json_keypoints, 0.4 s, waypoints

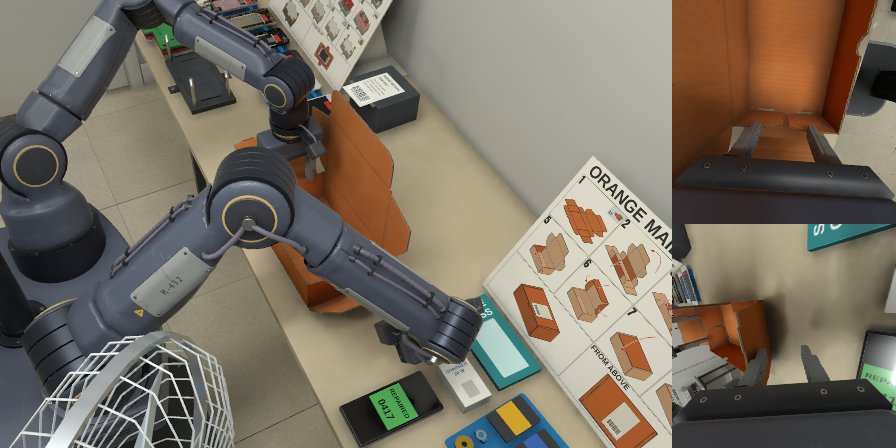R 498 -263 73, -2 64 -77, 3 -77 -64, 48. L 488 76 82, 0 0 -100, -100 -3 0, 66. Base. Camera 149 -735 977, 31 57 -76, 90 -44 3
{"right": {"points": [500.1, -339.3, 165.4, 496.8, -237.0, 94.3, 498.7, -289.2, 51.3]}, "left": {"points": [488.2, 76.1, 202.3, 445.4, 74.8, 82.3, 531.2, 77.5, 82.3]}, "base": [0.0, 0.0, 0.000]}

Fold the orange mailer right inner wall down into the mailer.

{"right": {"points": [497.8, -287.2, 198.7, 494.9, -191.9, 118.5, 496.8, -247.8, 80.5]}, "left": {"points": [487.8, 76.6, 197.8, 444.6, 75.1, 77.8, 530.9, 77.8, 77.8]}, "base": [0.0, 0.2, 0.000]}
